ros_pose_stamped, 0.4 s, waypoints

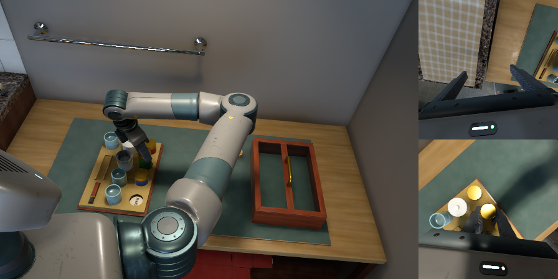R 566 -247 94, 10 -24 -97, -92 -38 0, 45. L 648 275 280, 0 0 -100, 0 -100 0, 128. Base. Camera -227 -185 1015, 64 -24 -73, -27 -96 8
right_pose: {position: {x: 0.5656, y: -0.2469, z: 0.0942}, orientation: {x: 0.824, y: -0.551, z: 0.108, w: 0.075}}
right_gripper: {position: 0.0449}
left_pose: {position: {x: 0.6480, y: 0.2748, z: 0.2802}, orientation: {x: -1.000, y: 0.000, z: 0.001, w: 0.000}}
left_gripper: {position: 0.1280}
base: {forward: 0.0000, left: 0.0000, turn_left: 0.000}

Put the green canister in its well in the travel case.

right_pose: {position: {x: 0.5650, y: -0.2483, z: 0.0916}, orientation: {x: 0.824, y: -0.551, z: 0.108, w: 0.075}}
right_gripper: {position: 0.0349}
left_pose: {position: {x: 0.6478, y: 0.2747, z: 0.2802}, orientation: {x: -1.000, y: 0.000, z: 0.001, w: 0.000}}
